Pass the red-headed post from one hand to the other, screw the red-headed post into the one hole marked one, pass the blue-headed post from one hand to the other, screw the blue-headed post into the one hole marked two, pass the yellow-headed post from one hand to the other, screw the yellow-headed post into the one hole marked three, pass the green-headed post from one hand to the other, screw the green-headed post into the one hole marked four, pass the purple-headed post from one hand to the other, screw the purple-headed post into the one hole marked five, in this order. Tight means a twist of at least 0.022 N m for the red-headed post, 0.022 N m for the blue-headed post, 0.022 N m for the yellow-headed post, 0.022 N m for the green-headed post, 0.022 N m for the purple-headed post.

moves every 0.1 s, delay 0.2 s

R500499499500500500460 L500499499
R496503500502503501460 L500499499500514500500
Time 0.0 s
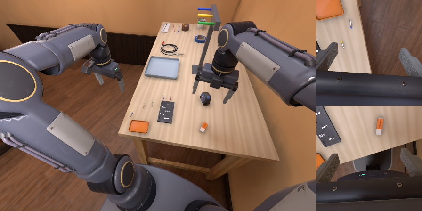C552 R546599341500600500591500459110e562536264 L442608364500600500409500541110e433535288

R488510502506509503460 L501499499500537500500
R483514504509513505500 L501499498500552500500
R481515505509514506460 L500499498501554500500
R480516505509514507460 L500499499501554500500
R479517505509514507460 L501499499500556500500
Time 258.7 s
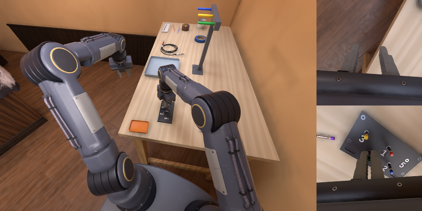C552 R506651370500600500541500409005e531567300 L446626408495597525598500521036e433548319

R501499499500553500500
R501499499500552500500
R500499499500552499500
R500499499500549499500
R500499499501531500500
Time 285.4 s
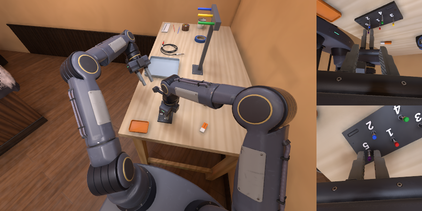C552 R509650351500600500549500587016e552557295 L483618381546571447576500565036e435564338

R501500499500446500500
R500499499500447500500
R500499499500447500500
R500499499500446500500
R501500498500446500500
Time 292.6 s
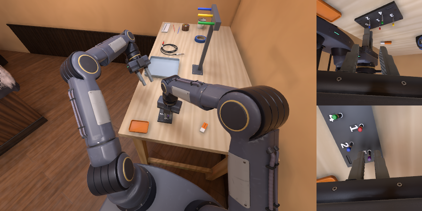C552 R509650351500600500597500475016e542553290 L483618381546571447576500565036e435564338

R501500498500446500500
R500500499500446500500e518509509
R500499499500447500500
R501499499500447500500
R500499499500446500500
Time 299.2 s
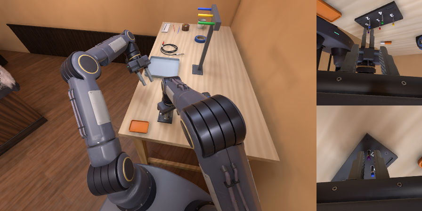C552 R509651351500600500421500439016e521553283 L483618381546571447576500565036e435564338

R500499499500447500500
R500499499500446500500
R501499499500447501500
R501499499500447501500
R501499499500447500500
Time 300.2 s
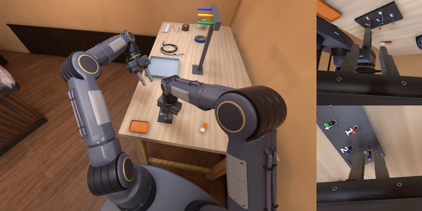C552 R509650351500600500590500456016e541553290 L483618381546571447576500565036e435564338

R501499498500447500500
R501499499500446500500
R500500499500445500500
R500500499500446500500
R500500499500447500500
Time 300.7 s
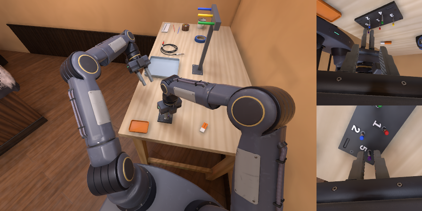C552 R509650351500600500586500552016e549555293 L483618381546571447576500565036e435564338

R501499499500446500500
R501499499500447500500e516511509
R500499498500447500500
R500500499500445500500
R500500499500447500500
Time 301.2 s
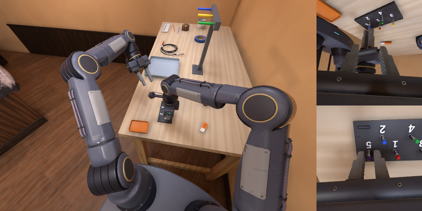C552 R509650351500600500502500600016e557560297 L483618381546571447576500565036e435564338

R501499499500446500500
R501499499500446500500
R500499499500447500500
R500499498500446500500
R501500498500446500500
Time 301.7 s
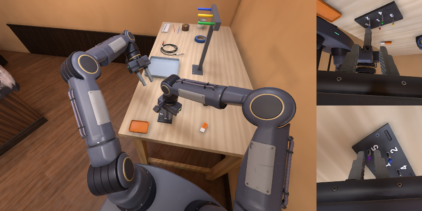C552 R509651351500600500416500554016e563565301 L483618381546571447576500565036e435564338

R501500499500449500500
R500499499500468500500
R500499499500489500500
hold
R501500499500500501484
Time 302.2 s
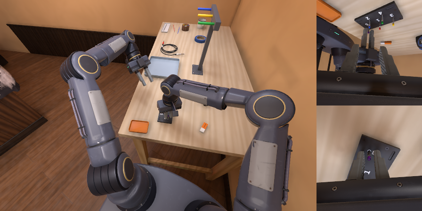C552 R509651351501600500405501470016e567570303 L483618381546571447576500565036e435564338

hold
R500499499
hold
hold
hold
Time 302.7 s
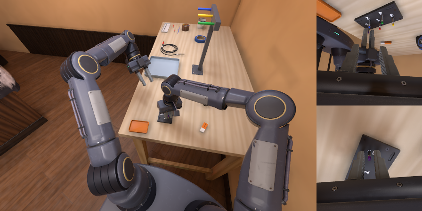C552 R509651351500600500405500468016e568570303 L483618381546571447576500565036e435564338

R500499498500504500500
R500499498500523500500
R500499498500543500500e494495498
R500499498500551500500
R500499498500553500500
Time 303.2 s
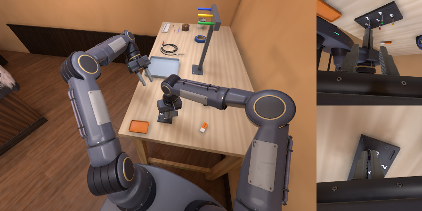C552 R509651351500600500402500483005e567569302 L483618381546571447576500565036e435564338

R500499498500554500500
R500499498500553500500
R500499498499554500500
R499499498499554500500
R499499499500553500500
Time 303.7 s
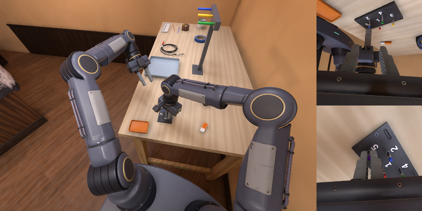C552 R509650351500600500431500573005e562564300 L483618381546571447576500565036e435564338

R499499499500553500500
R499499499500554500500
R499499499500553500500
R499499499501553500500
R499499499501554501500
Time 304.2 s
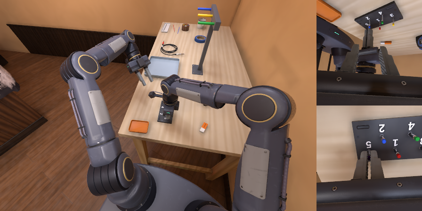C552 R509650351500600500526500597005e555559296 L483618381546571447576500565036e435564338

R499499499500555501500
R499499500500554500500
R499499500500554500500
R500499500501554500500
R500499500501554500500e487497495
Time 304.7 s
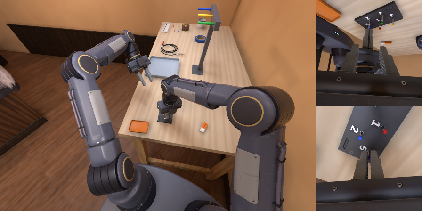C552 R509650350500600499596500530005e547555293 L483618381546571447576500565036e435564338

R500499500501553500500
R500499500501554500500
R500500500501554500500
R500499500501553500500
R501499500501553500500
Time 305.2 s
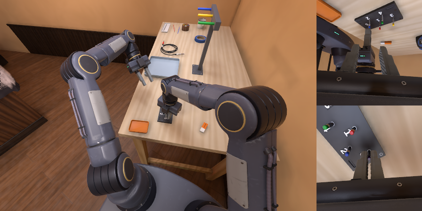C552 R509650350500600500575500434005e539553289 L483618381546571447576500565036e435564338

R501499499500554500500
R501499499500553500500
R501499499501554500500
R501500499501553499500
R501500499500553499500
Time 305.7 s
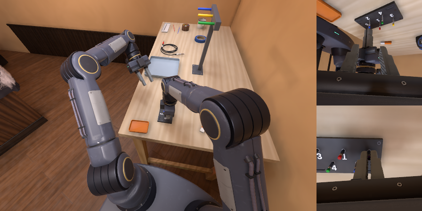C552 R509650351500600499484499401005e529552286 L483618381546571446576500565036e435564338

R501499499500550500511
R501499499500532500500
R500499499500511500500
hold
hold
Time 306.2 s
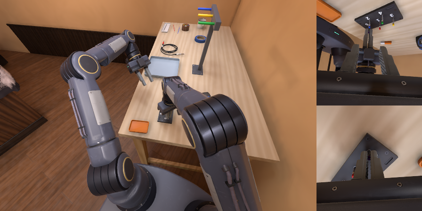C552 R509650351500600500414500448009e521554283 L483618381546571447576500565036e435564338

R501500498
hold
hold
hold
R500499499500478500500
R500499499500455500500
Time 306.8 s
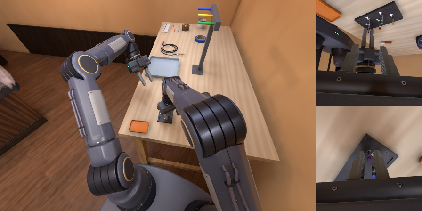C552 R509651351500600500414500450016e520554283 L483618381546571447576500565036e435564338

R501499499501446500500
R501499499501446500500
R500499499500446500500
R500499499500446500500
R501499499500446500500
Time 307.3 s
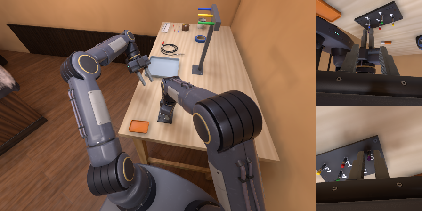C552 R509651351500600500469500405016e527552285 L483618381546571447576500565036e435564338

R501500499500446500500
R500499499500447500500
R500499499500447500500
R500499499500446500500
R501499499500446500500
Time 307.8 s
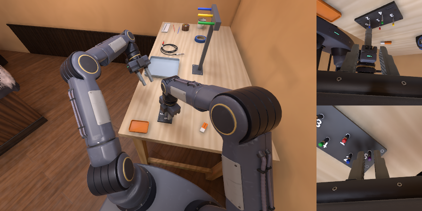C552 R509651351500600500564500424016e537552288 L483618381546571447576500565036e435564338

R501499499500445500500
R500500498500447500500
R500500498500447500500
R500500498500446500500
R501499499500447500500
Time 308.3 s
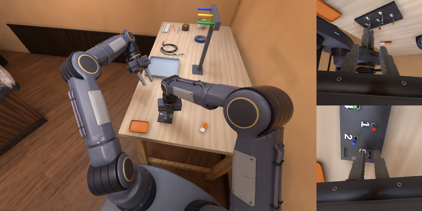C552 R509650351500600500599500514016e546554292 L483618381546571447576500565036e435564338

R501499499500447500500
R501499499500446500500
R500500499500447500500
R500500499500447500500
R500499499500447500500
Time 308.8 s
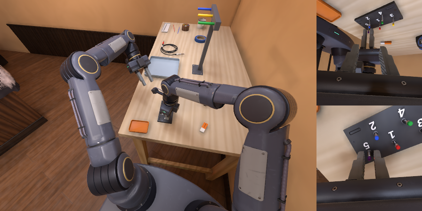C552 R509650351500600500540500592016e554558296 L483618381546571447576500565036e435564338

R500499499500446500500e514512508
R500499499500446500500
R501500499500447500500
R500499499500447500500
R501499498500446500500
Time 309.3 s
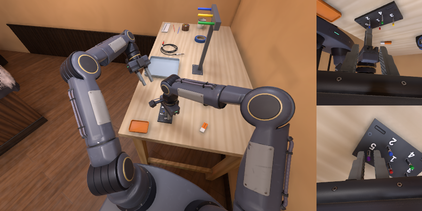C552 R509651351500600499443501582016e561563300 L483618381546571447576500565036e435564338

R500499499500446501500
R501500499500446501500
R501500499501450500500
R500500498501469500500
R500499499500489500500
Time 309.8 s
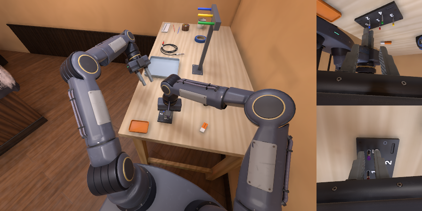C552 R509650351500600499400500496016e567569302 L483618381546571447576500565036e435564338

R500499499
R500499499500500500484
hold
hold
hold
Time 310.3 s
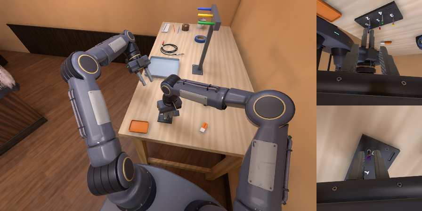C552 R509651351500600500405500468016e568570303 L483618381546571447576500565036e435564338

hold
hold
R500499499500504500500
R500499498500523500500
R500499498500543500500e495494497
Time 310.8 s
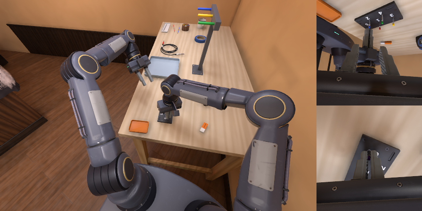C552 R509651351500600500405500469005e568570303 L483618381546571447576500565036e435564338

R500499498500552500500
R500499498500553500500
R500499498500553500500
R500499498500555500500
R500499498500554500500
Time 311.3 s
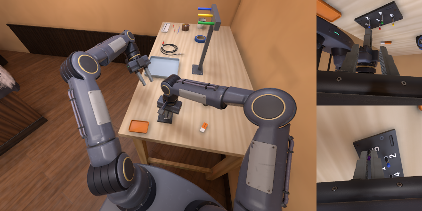C552 R509650351500600500413500549005e565566301 L483618381546571447576500565036e435564338

R499499499500553500500
R499499499500553500500
R499499499500553500500
R499499499500553500500
R499499499500554500500e490494496
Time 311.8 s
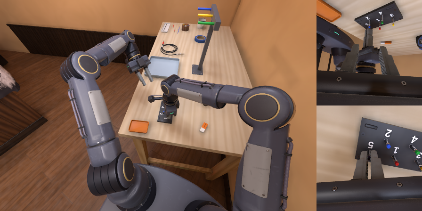C552 R509651351500600500496500600005e558560298 L483618381546571447576500565036e435564338

R499499499501554501500
R499499499501553501500
R499499499500553500500
R499499500500554500500
R500499500500554500500
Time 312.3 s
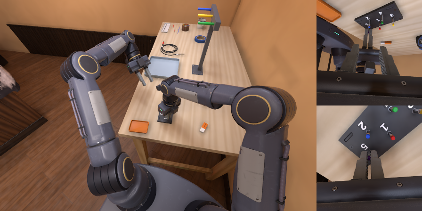C552 R509651350500600500582500557005e551556295 L483618381546571447576500565036e435565338

R500499500501554501500
R500499500501553500500
R500499500501553500500
R500499500501554500500
R500499500501554500500
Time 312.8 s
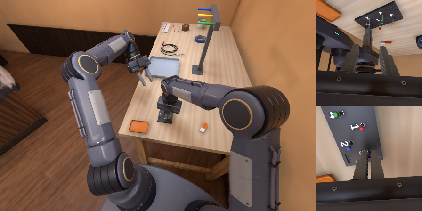C552 R509651351500600500592500461005e543553291 L483618381546571447576500565036e435565338

R500499500500554500500
R500499499500554500500
R501499499501553500500
R501499499501553500500
R501499499500553500500
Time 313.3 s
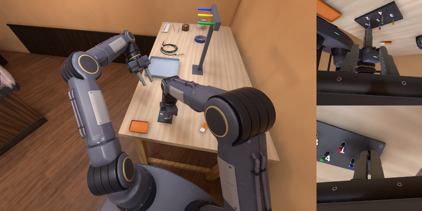C552 R509651351500600500514500401005e533552287 L483618381546571446576500565036e435565338

R501499499500553500500
R500499499500553499500
R500499499500549499511
R500499499500531500500
R500499499500512500500
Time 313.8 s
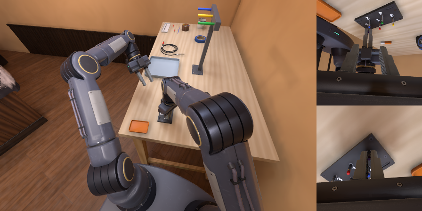C552 R509651351500600500424500435005e523553284 L483618381546571447576500565036e435564338

hold
R501500498
hold
hold
hold
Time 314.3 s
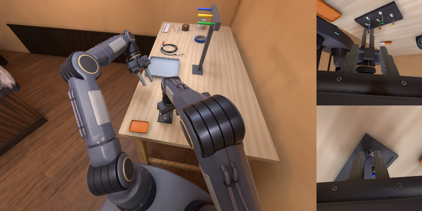C552 R509651351500600500413500450016e520554283 L483618381546571447576500565036e435564338

hold
R500499499501477500500
R500499499500454500500
R501499499500446500500
R501499499500445501500
R500499499500447501500
R500499499500447500500
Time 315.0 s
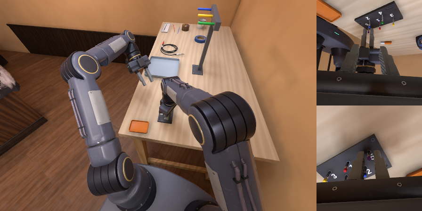C552 R509651351501600500451500413016e525553285 L483618381546571447576500565036e435564338

R500499499500447500500
R501499499500446500500
R501499499500446500500
R500499498500447500500
R500499499500447500500
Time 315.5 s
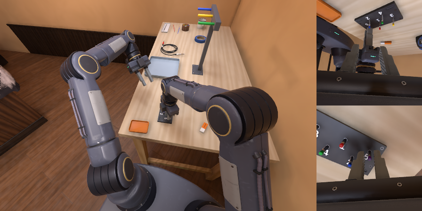C552 R509651351500600500548500413016e535552288 L483618381546571447576500565036e435564338

R501500499500446500500
R501500499500447501500
R500499498500446501500
R500499499500446500500
R500499499500447499500
